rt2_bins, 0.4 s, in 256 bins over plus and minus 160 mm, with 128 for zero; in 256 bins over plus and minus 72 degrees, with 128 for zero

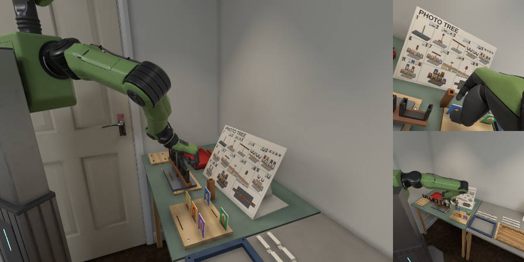R 305 -451 173, 14 -1 -99, 53 -84 8, 13, tips 15 27 124, 15 67 126, 7 44 74, -10 40 66. Base. Camera -398 -839 558, 86 43 -28, 44 -90 -3

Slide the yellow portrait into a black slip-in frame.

0 94 117 95 134 143 146 221 128 128 128 128 128 128 128 128 128 128 128 128 128 128 128
